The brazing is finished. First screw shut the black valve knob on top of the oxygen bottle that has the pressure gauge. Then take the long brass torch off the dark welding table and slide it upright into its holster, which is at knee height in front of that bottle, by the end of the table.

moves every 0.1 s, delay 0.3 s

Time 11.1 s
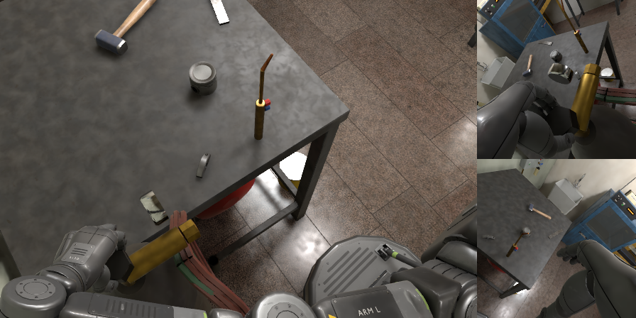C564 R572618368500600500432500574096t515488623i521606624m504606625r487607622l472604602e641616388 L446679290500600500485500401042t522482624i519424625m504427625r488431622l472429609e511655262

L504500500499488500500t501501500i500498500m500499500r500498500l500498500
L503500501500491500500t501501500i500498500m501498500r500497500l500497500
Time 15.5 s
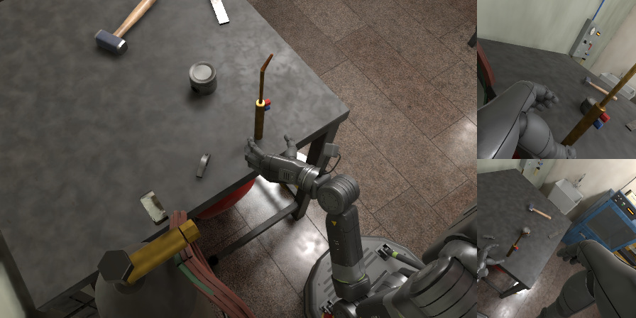C564 R572618368500600500432500574096t515488623i521606624m504606625r487607622l472604602e641616388 L514733377480542588598508518075t516499625i521408626m504409625r487408621l472406607e567767282

hold
L500499502i500498500r500501500l500503501
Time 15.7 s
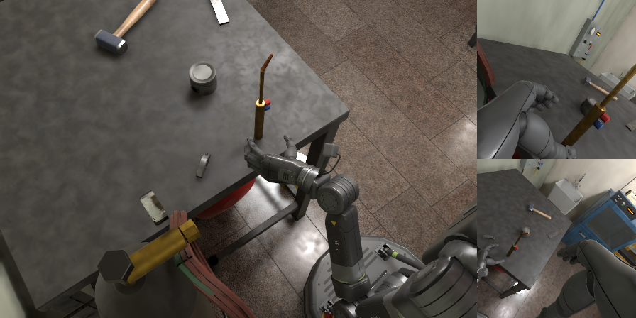C564 R572618368500600500432500574096t515488623i521606624m504606625r487607622l472604602e641616388 L514733376480542588598508518075t516499625i521408626m504409625r487408621l472406607e567767282

L499500506t499495500i500503500m500506500r500507500l500510502e493498503
L498501513t499489500i500509500m500512500r500512500l500510502e487497506
L496502522t500489500m500512500r500512500l500507501e478494510
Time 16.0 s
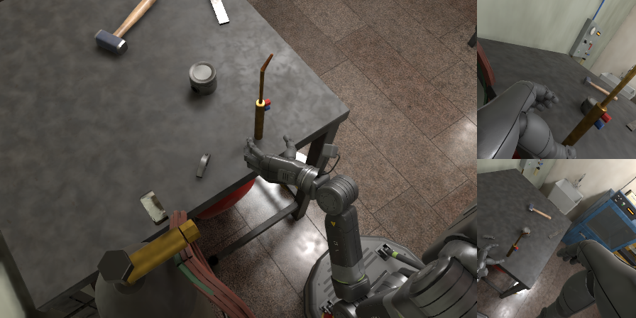C564 R572618368500600500432500574096t515488623i521606624m504606625r487607622l472604602e641616388 L514733376480542588598508518075t516499625i521408626m504409625r487408621l472406607e567767281

L495503530t500490500i500509500m500505500r500505500l500505500e473491515
L494504534t500502500i500500499r500503500e474489519
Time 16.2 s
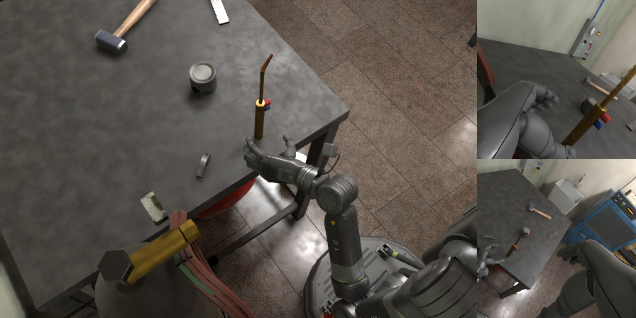C564 R572618368500600500432500574096t515488623i521606624m504606625r487607622l472604602e641616388 L514733377480542588598508518074t515498625i521408626m504410625r488410621l472411609e566766282

L494505533t500494499i500502499m500504499r500502500e476489519
L495504527t500499500i500502500m500503500l500501500e484491517
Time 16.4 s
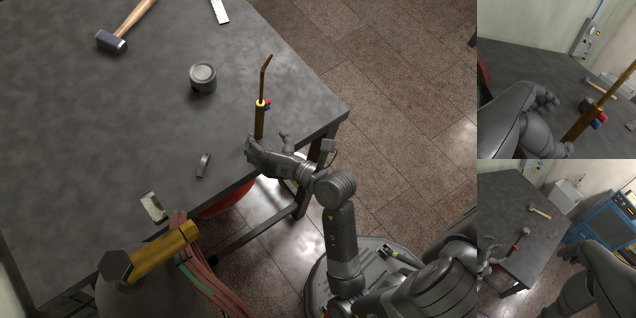C564 R572618368500600500432500574096t515488623i521606624m504606625r487607622l472604602e641616388 L513734381480542588598508518058t515490625i521415626m504419626r487419621l472417609e562765284

L497502518t500496500i500505500e492495512
L500500509t500497500i500502500r500501500
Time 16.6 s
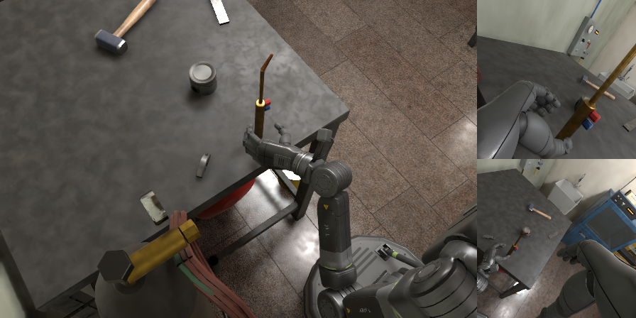C564 R572618368500600500432500574096t515488623i521606624m504606625r487607622l472604602e641616388 L511735388480542588598508518053t515487625i521418626m504420626r488420621l472420609e556763287

Lt501486498i500506499m500504499
Lt500499500i500502500m500501500
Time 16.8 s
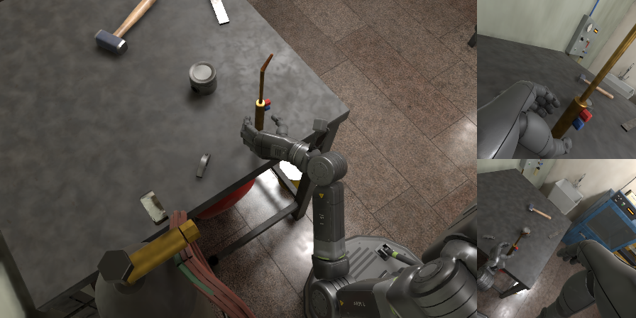C564 R572618368500600500432500574096t515488623i521606624m504606625r487607622l472604602e641616388 L510736394480543588598508518049t515485624i521419625m504423625r488422621l472420609e552761291

Lt500503500m500499500
hold
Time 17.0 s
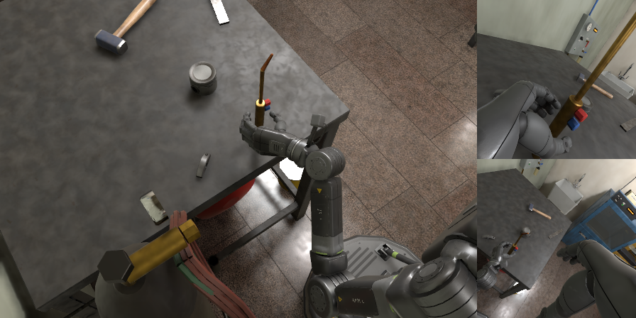C564 R572618368500600500432500574096t515488623i521606624m504606625r487607622l472604602e641616388 L509736396480543588598508518047t515484625i521421625m504423625r488422621l472421609e552761292

hold
Lt501492500i500507500m500508500r500498500l501496500
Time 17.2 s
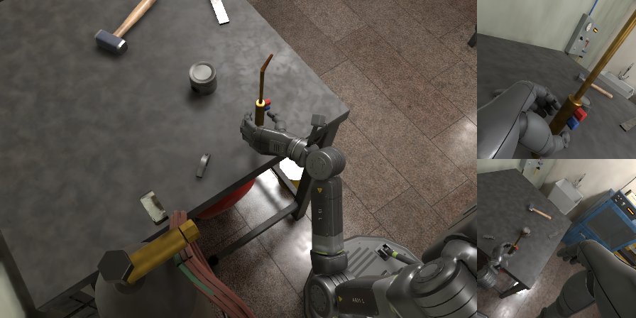C564 R572618368500600500432500574096t515488623i521606624m504606625r487607622l472604602e641616388 L510736396480542588598508518037t516477624i521424625m504425625r488422621l472421609e552761292

Lt501486501i501506501m499506502
Lt502478497i501513497m500512496l500496500
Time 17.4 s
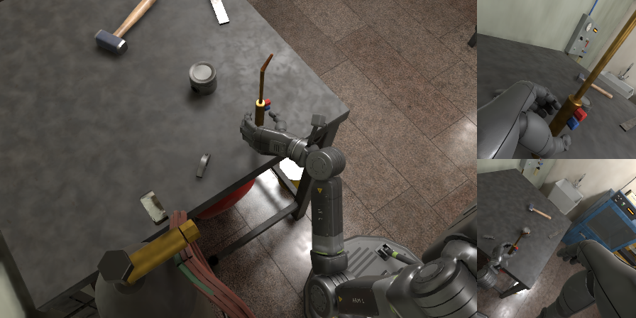C564 R572618368500600500432500574096t515488623i521606624m504606625r487607622l472604602e641616388 L510736396480542588598508518044t515482624i521423625m504423625r488423621l472421609e552761292

Lt503477495i501513497m501512496
Lt504476493i500512496m501512495
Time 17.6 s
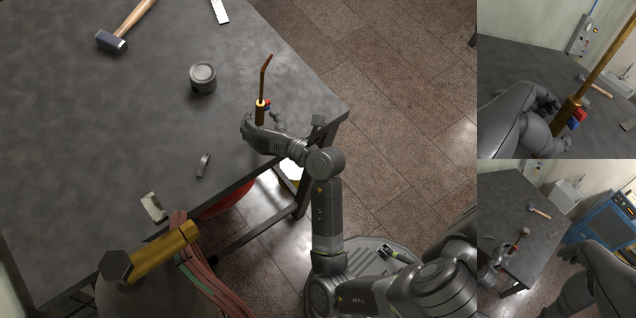C564 R572618368500600500432500574096t515488623i521606624m504606625r487607622l472604602e641616388 L510736396480542588598508518041t515481624i521425625m504425625r488422621l472419609e552761292

Lt503475491i499512496m501511495
Lt502475491i499512496m501512495
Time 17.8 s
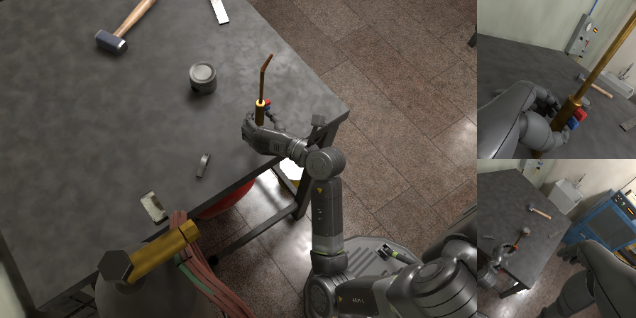C564 R572618368500600500432500574096t515488623i521606624m504606625r487607622l472604602e641616388 L510736396480542588598508518023t516469624i522431625m503431625r488421621l473416609e552761292

Lt501474490
Lm500511495
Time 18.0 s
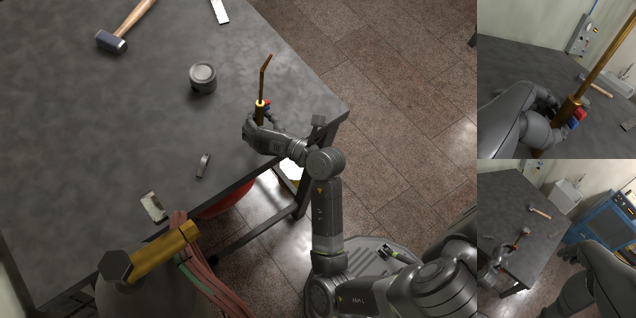C564 R572618368500600500432500574096t515488623i521606624m504606625r487607622l472604602e641616388 L510736396480543588598508518017t517466624i523433624m504435624r488421621l472415609e552761292

hold
hold
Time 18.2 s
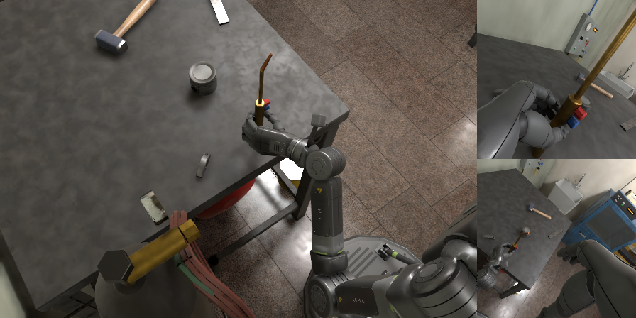C564 R572618368500600500432500574096t515488623i521606624m504606625r487607622l472604602e641616388 L510736396480543588598508518016t517465624i523433624m504435623r488421621l472415609e552761292

hold
hold
L501498499
L501497499
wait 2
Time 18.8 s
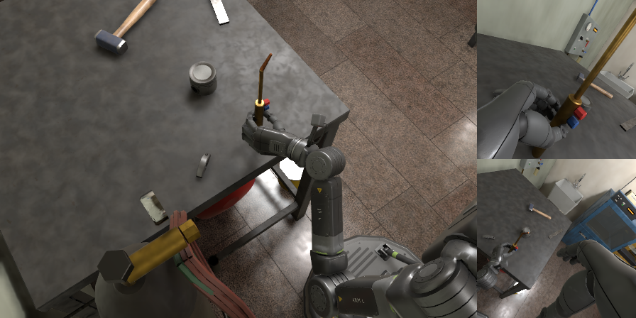C564 R572618368500600500432500574096t515488623i521606624m504606625r487607622l472604602e641616388 L510736396480543588598508518016t517465625i523433624m503436623r488421621l472415609e552761292

L501493499
L501487498500499500500
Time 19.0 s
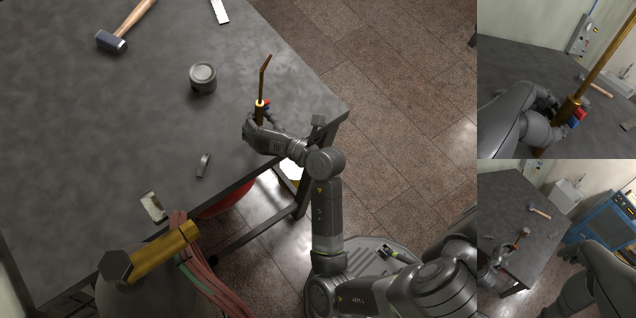C564 R572618368500600500432500574096t515488623i521606624m504606625r487607622l472604602e641616388 L510736396480543588598508518016t517465625i523433624m503436623r488421621l472415609e552761292

L499476493501497500500
L498468485501494500500
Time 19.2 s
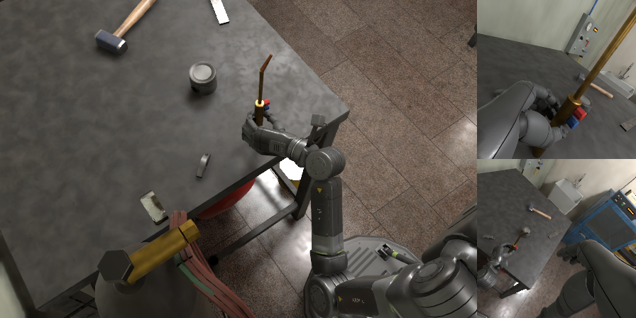C564 R572618368500600500432500574096t515488623i521606624m504606625r487607622l472604602e641616388 L510736396480543588598508518016t517465625i523433624m503436623r488421621l472415609e552761292

L495464472500490500500e492496506
L492468461500486500500e489495500
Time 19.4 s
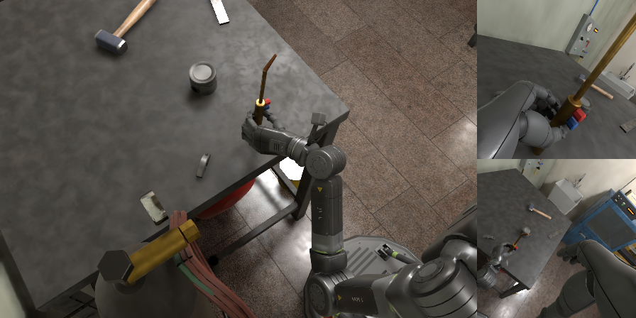C564 R572618368500600500432500574096t515488623i521606624m504606625r487607622l472604602e641616388 L509734396480543588598508519016t516465625i523433624m503435623r488421621l472415609e552761293

L490478453500483501500e493498494
L490487450500481500500e501503490
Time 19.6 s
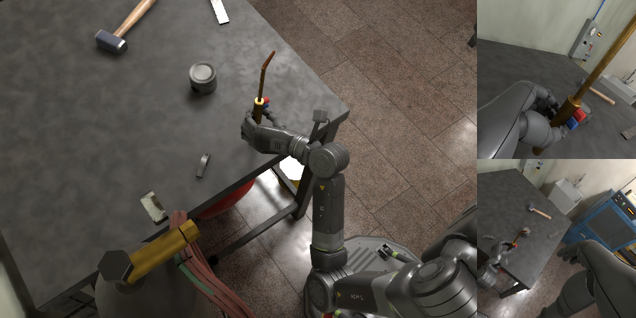C564 R572618368500600500432500574096t515488623i521606624m504606625r487607622l472604602e641616388 L508727392476543587597507524016t516465625i523433624m503435623r488421621l472415609e551760295

L490498450500481500500e506506484
L490506450501481500500e509508479
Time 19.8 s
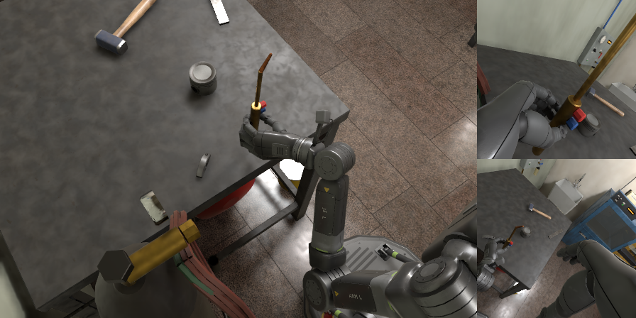C564 R572618368500600500432500574096t515488623i521606624m504606625r487607622l472604602e641615388 L506722384467543584594507534016t516465625i523433624m503435623r488421621l472415609e549759296

L490515451500481500500e512509473
L490521453500481500500e515509470
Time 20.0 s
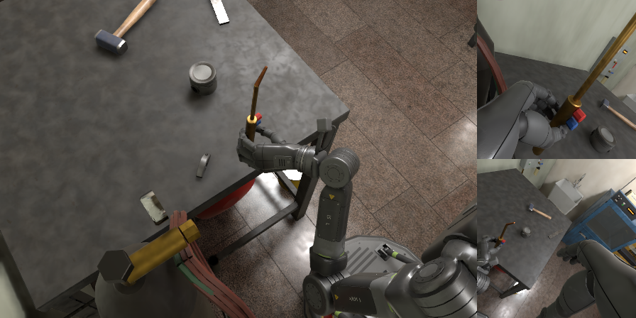C564 R572618368500600500432500574096t515488623i521606624m504606625r487607622l472604602e641616388 L504720373456543579589507545016t515465625i523433624m503435623r488421621l472415609e549759294

L490528456500481500500e517508468
L489533461500482500500e518508470
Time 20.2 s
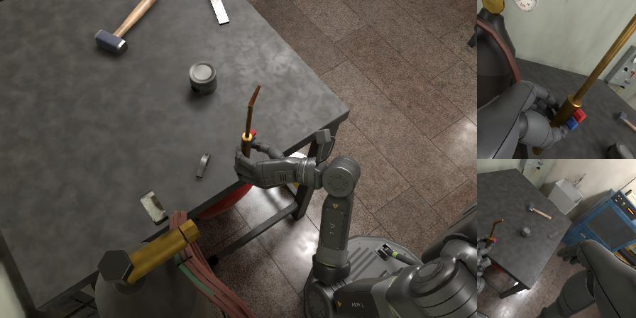C564 R572619368500600500432500574096t515488623i521606624m504606625r487607622l472604602e641615388 L501722363446542573582507556016t515465625i523433624m503435623r488421621l472415609e551761290

L487537466500482500500e517506475
L484540470500482500500e516504481
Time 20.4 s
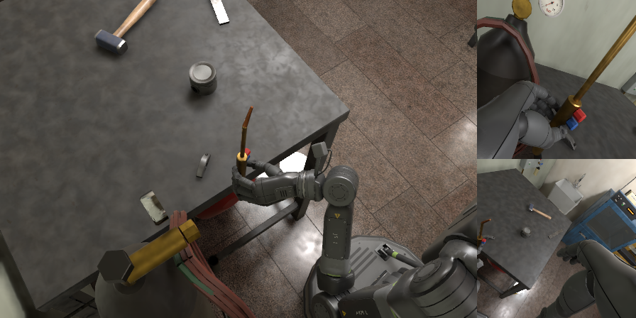C564 R572618368500600500432500574096t515488623i521606624m504606625r487607622l472604602e641615388 L499727353437543565574507567016t515465625i523433624m503435623r488421621l472415609e554762284

L482541476500482500500e513503490
L480540481500482500500e510502499
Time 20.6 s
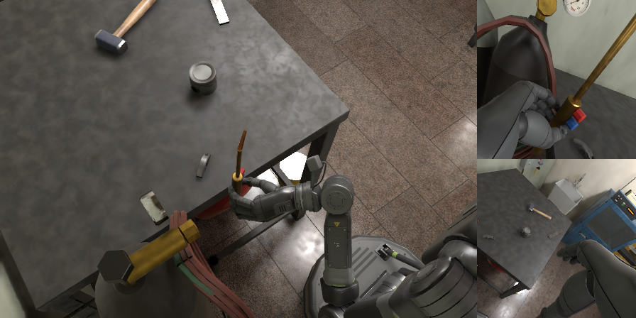C564 R572618368500600500432500574096t515488623i521606624m504606625r487607622l472604602e641616388 L496734345430543557565506575016t515465625i523433624m503435623r488421621l472415609e558764278

L481537486500484500500e506502504
L485532491500488500500e504502505
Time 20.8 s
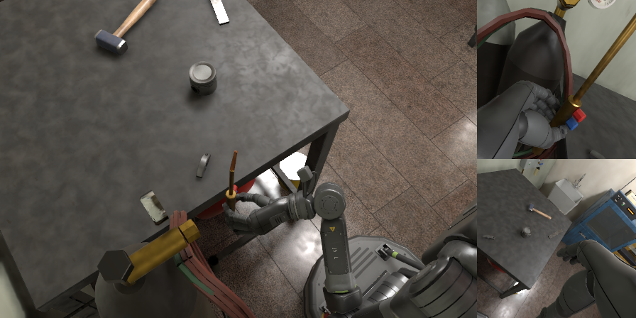C564 R572618368500600500432500574096t515488623i521606624m504606625r487607622l472604602e641616388 L492743339423543548555506583016t515465625i523433624m503435623r488421621l472415609e561765273

L492523496
L498514498500497500500
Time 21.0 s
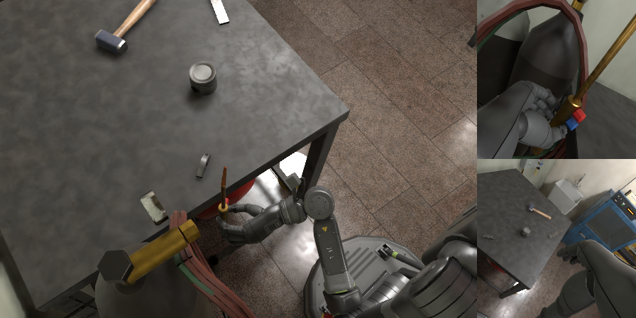C564 R572618368500600500432500574096t515488623i521606624m504606625r487607622l472604602e641616388 L488752335418542538545506589016t515465625i523433624m503435623r488421621l472415609e563765273

L501505499
hold
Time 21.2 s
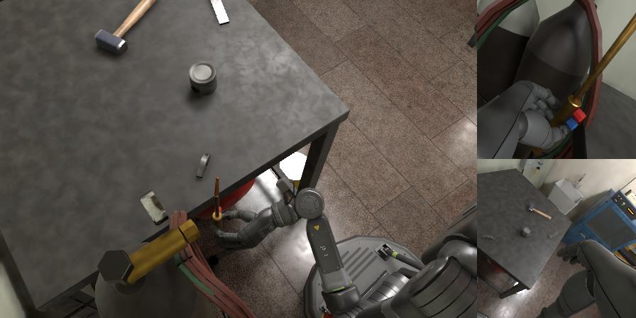C564 R572618368500600500432500574096t515488623i521606624m504606625r487607622l472604602e641616388 L484759333415543532538506592016t515465625i523433624m503435623r488421621l472415609e564766274

hold
hold
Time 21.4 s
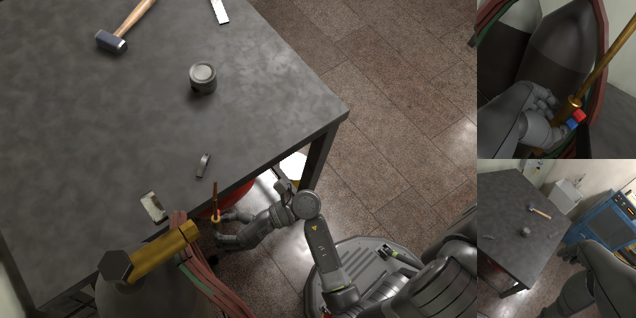C564 R572618368500600500432500574096t515488623i521606624m504606625r487607622l472604602e641616388 L484761332415543531537506593016t515465625i523433624m503435623r488421621l472415609e565766274

hold
hold
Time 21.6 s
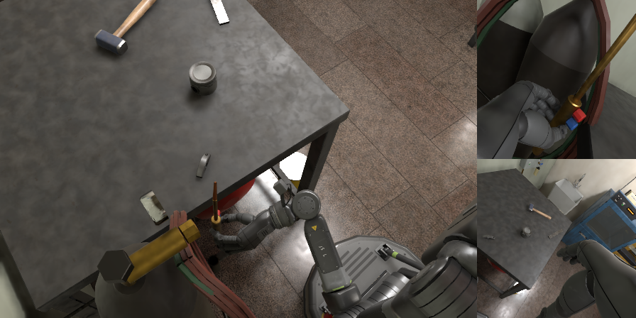C564 R572618368500600500432500574096t515488623i521606624m504606625r487607622l472604602e641616388 L484761332415543531537506593016t515465625i523433624m503435623r488421621l472415609e565766274

hold
L502497501
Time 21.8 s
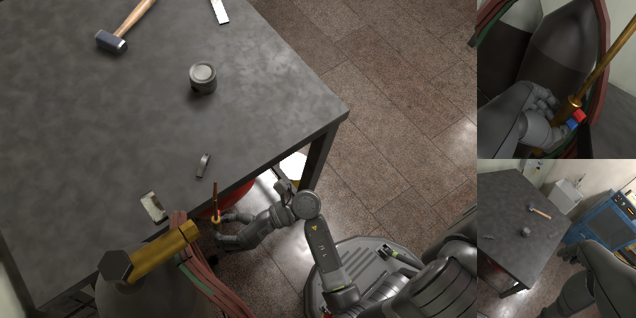C564 R572618368500600500432500574096t515488623i521606624m504606625r487607622l472604602e641616388 L484761332415543531537506593016t515465625i523433624m503435623r488421621l472415609e565766274

hold
hold
hold
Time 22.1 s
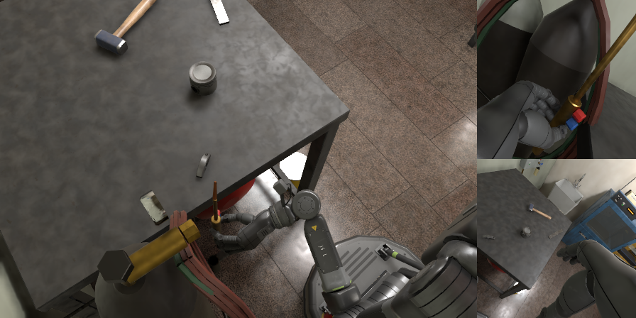C564 R572618368500600500432500574096t515488623i521606624m504606625r487607622l472604602e641616388 L484761332415543531537506593016t515465625i523433624m503435623r488421621l472415609e565766274

hold
R502501501 L501499500
R502504501e500505500 L501503500e499505499
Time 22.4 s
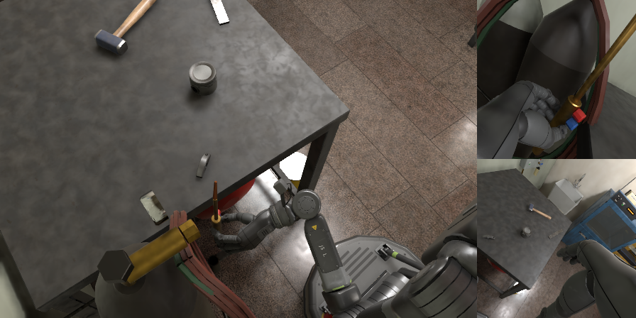C564 R572618368500600500432500574096t515488623i521606624m504606625r487607622l472604602e641616388 L484761333415543531537506593016t515465625i523433624m503435623r488421621l472415609e565766274

R502509501e500510500 L501507500e499510499
R502513501e499514499 L502511500e499515500
R502516500e499517500 L502514500e499517500
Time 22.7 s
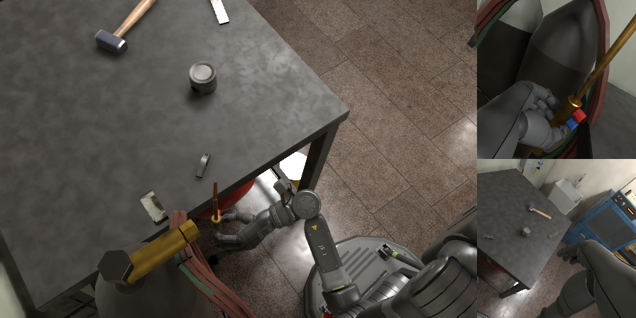C564 R572619368500600500432500574096t515488623i521606624m504606625r487607622l472604602e641616388 L484762333415543531537506593016t515465625i523433624m503435623r488421621l472415609e565766274

R502520501e499520501 L502518500e500520500
R501523501e500522502 L501522501e500522500
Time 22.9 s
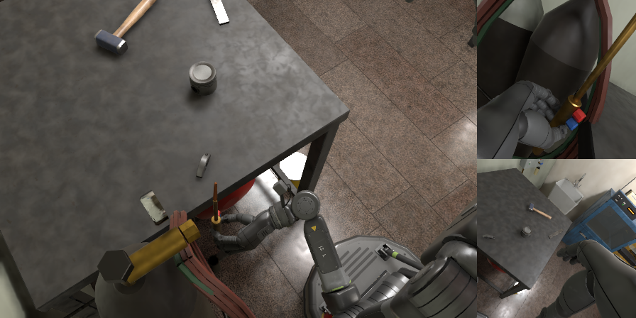C564 R572621368500600500432500574096t515488623i521606624m504606625r487607622l472604602e641618388 L484764333415543531537506593016t515465625i523433624m503435623r488421621l472415609e565768274

R501526502e500523504 L501525501e501523499
R501525502e500523504 L501524501e501523499
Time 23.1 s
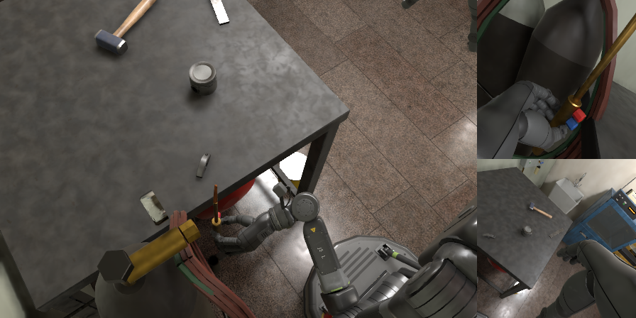C564 R572624368500600500432500574096t515488623i521606624m504606625r487607622l472604602e641621388 L484767333415543531537506593016t515465625i523433624m503435623r488421621l472415609e565771274

R501524502e499522503 L502522500e501523499
R502522501499500500500e499522501 L502520500e500523500
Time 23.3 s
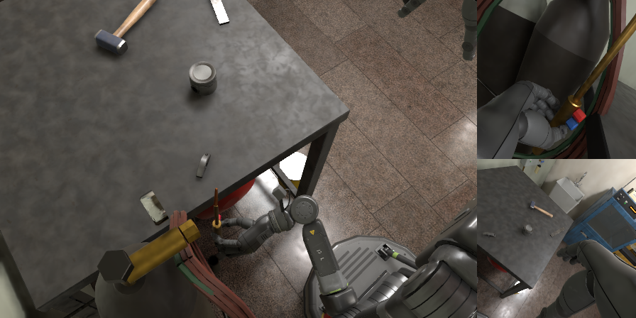C564 R572629368500600500432500574096t515488623i521606624m504606625r487607622l472604602e641625389 L484772333415543531537506593016t515465625i523433624m503435623r488421621l472415609e565776274

R502522501e499522501 L502520500e499524500
R501521501e499522501 L501519500499500500500e499524500
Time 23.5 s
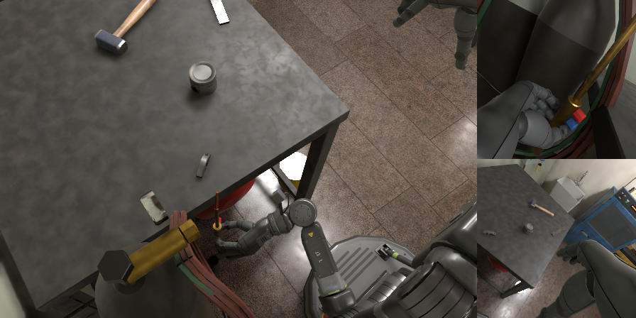C564 R572634368500600500432500574096t515488623i521606624m504606625r487607622l472604602e641630390 L484778333415543531537506593016t515465625i523433624m503435623r488421621l472415609e565780274

R501521502e499521501 L501519500e499523500
R501523502e499522502 L501521501e499523500
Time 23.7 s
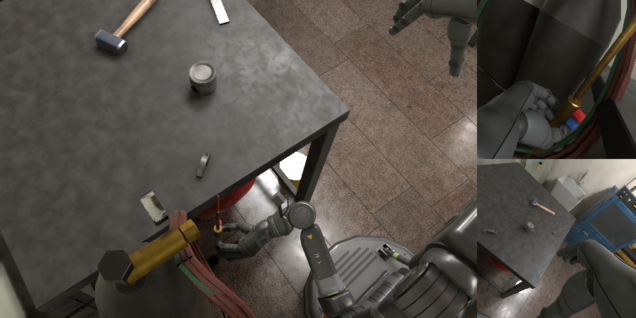C564 R572639368500600500432500574096t515488623i521606624m504606625r487607622l472604602e641635390 L484782333415543531537506593016t515465625i523433624m503435623r488421621l472415609e565785274

R501522502e498522502 L501521501e499524500
R501522502e498522502 L501520501e500524500
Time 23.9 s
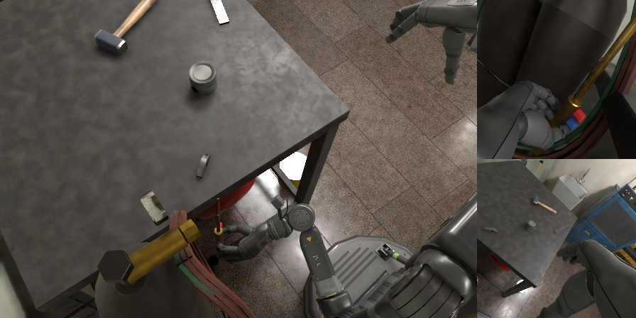C564 R572644368500600500432500574096t515488623i521606624m504606625r487607622l472604602e641639391 L484787333415543531537506593016t515465625i523433624m503435623r488421621l472415609e565790274

R501522501e498521501 L501520500e499524500
R501523501500500499500e499522502 L501521500e499524499
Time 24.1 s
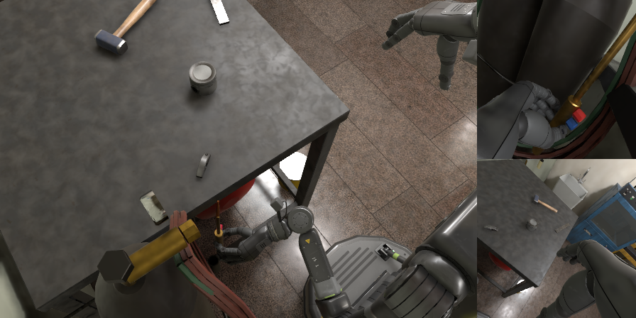C564 R571649369500600500432500574096t515488623i521606624m504606625r487607622l472604602e641644391 L484792332415543530537507593016t515465625i523433624m503435623r488421621l472415609e565795274

R501522501e498521502 L501520500500500500500e499524500
R501521501e499521502 L501520500e499524500
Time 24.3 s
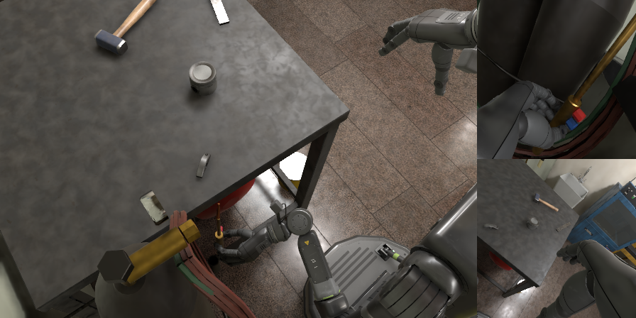C564 R571653369500600499432500574096t515488623i521606624m504606625r487607622l472604602e640648392 L484796333415543530537507593016t515465625i523433624m503435623r488421621l472415609e565800274

R501521501e499521502 L502519501e499524500
R502522501e500521503 L502520501e499524500
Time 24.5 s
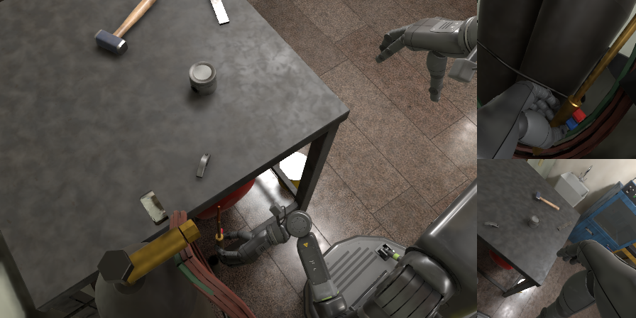C564 R571658369500600500432501574096t515488623i521606624m504606625r487607622l472604602e640652392 L484801333415543531537507593016t515465625i523433624m503435623r488421621l472415609e565805274

R502522501e499521503 L501520500e499524500
R501520502e499521502 L501519500e499524500
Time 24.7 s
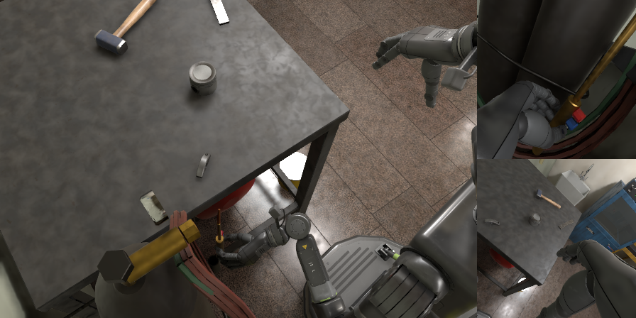C564 R571663369501600500432501574096t515488623i521606624m504606625r487607622l472604602e640657392 L484806333415544531537506593016t515465625i523433624m503435623r488421621l472415609e565809274

R501519501e498521501 L501518500e498524500
R500523502499500500500e498523503 L501520500e499525500
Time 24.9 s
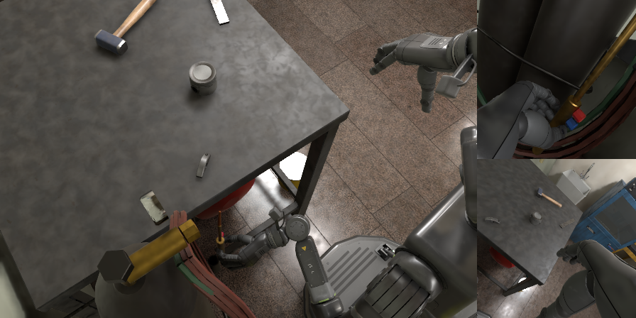C564 R571667369501600500432501574096t515488623i521606624m504606625r487607622l472604602e640661393 L484810333415544531537507593016t515465625i523433624m503435623r488421621l472415609e564814274

R496527507498500499500e494526508 L501521500e499525500
R491532513497500498500e490529513 L502521501e499525501
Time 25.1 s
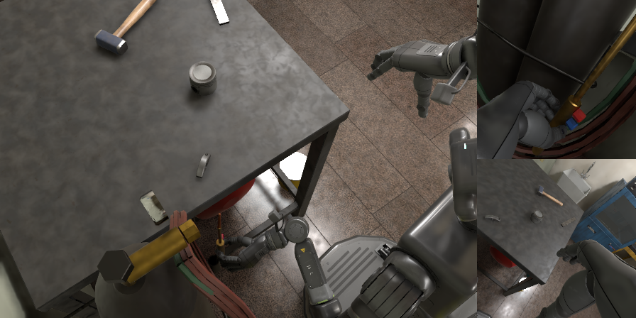C564 R571671369501600500432501574096t515488623i521606624m504606625r487607622l472604602e639665393 L484815333415544531537506593016t515465625i523433624m503435623r488421621l472415609e564819274

R488535516497500497500e486531516 L502520501e498525501
R487536517497500497500e485532516 L501519500e498525501
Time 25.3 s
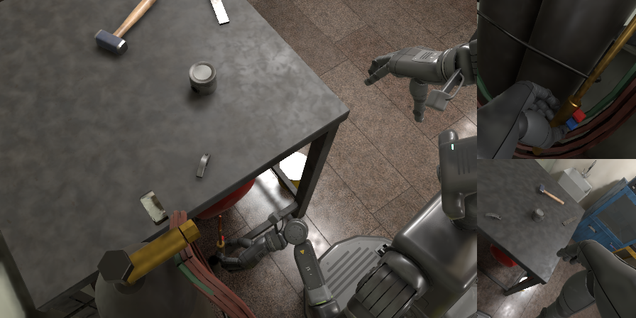C564 R571676369501600499432501574096t515488623i521606624m504606625r487607622l472604602e639670394 L484819333415544531537506593016t515465625i523433624m503435623r488421621l472415609e564824274

R487535517496500497500e484533516 L501518500e498526501
R487536517496500497500e484534517 L501519500e498526501
